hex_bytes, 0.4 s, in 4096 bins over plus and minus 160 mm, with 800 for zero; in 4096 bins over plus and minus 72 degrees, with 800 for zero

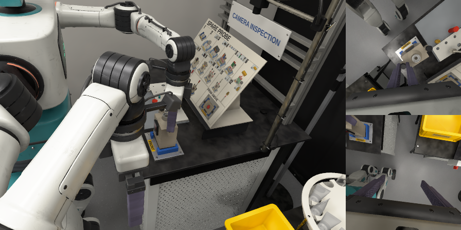R -53 429 283, 0 100 0, 35 0 -93, 128. L 43 508 574, 0 100 0, 15 0 99, 18. Base. Camera 653, 6 63 78, 100 -9 0

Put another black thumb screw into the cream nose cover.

8008008008008008000008008008007FB7FEB92BD2800800800
